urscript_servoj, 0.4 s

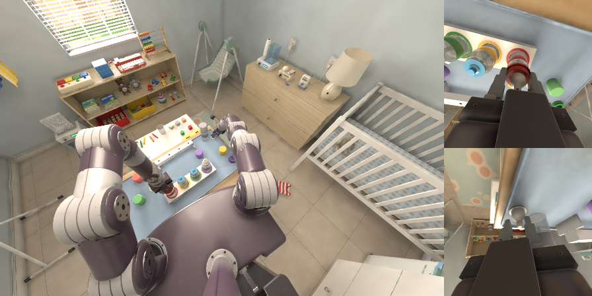R joints 23 97 13 25 45 39 87, 624 -324 45, 40 31 -86, -60 80 1, 29. L joints -16 43 31 106 -80 0 -73, 358 104 139, 1 0 -100, -19 98 0, 47. Torso joints 860. Base. Camera 0 -38 941, 46 -26 -85, -50 -87 0
servoj([0.4046, 1.6847, 0.2199, 0.4317, 0.7793, 0.6845, 1.5144]) # right
rq_move(178) # right
servoj([-0.2742, 0.7431, 0.5364, 1.8515, -1.3962, 0.0030, -1.2777]) # left
rq_move(127) # left
set_torso([0.860])
set_base([0.000, 0.000, 0.0000])

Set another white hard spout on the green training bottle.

servoj([0.4038, 1.6830, 0.2265, 0.4292, 0.7878, 0.6769, 1.5039]) # right
rq_move(229) # right
servoj([-0.2761, 0.7442, 0.5434, 1.8398, -1.3993, 0.0081, -1.2805]) # left
rq_move(153) # left
set_base([0.000, 0.000, 0.0003])
